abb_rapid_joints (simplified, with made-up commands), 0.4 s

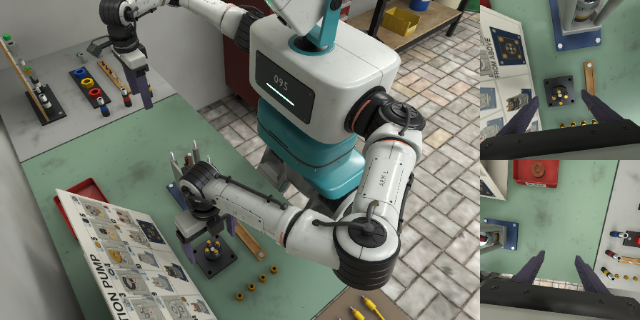R joints 118 75 -102 115 -77 101 -142, 377 -361 192, 0 0 -100, 4 -100 0, 77. L joints 98 32 -103 105 95 -80 -16, 432 113 70, 0 0 -100, -100 -4 0, 108. Torso joints 342. Base. Camera 574 458 815, -36 -54 -76, -82 57 -1
T_ROB_R: MoveAbsJ [118.5,74.9,-102.3,114.6,-76.9,100.7,-142.2], v10, fine, tool0;
T_ROB_R: g_MoveTo 77.1;
T_ROB_L: MoveAbsJ [98.1,31.9,-103.1,105.0,94.5,-79.6,-15.7], v10, fine, tool0;
T_ROB_L: g_MoveTo 107.6;
Set_torso [342.0];
Set_base [0.0,0.0,0.0];

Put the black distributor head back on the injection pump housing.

T_ROB_R: MoveAbsJ [118.2,75.1,-102.4,114.8,-77.2,100.4,-142.2], v10, fine, tool0;
T_ROB_L: MoveAbsJ [93.0,31.0,-106.0,103.9,89.1,-75.2,-15.0], v150, fine, tool0;
Set_torso [344.8];
Set_base [-0.1,0.0,0.0];
